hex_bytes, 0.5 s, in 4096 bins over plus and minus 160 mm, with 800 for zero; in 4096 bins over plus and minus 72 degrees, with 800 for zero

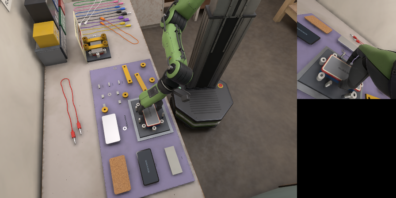R 7 672 339, -2 100 -1, -96 -2 -28, 36, tips 15 11 125, 15 81 125, 7 45 63, -10 43 56. Base. Camera 728, 0 86 51, 100 -1 0

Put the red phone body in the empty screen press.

801808841800800800C85800800800800800800800800800800800800800800800
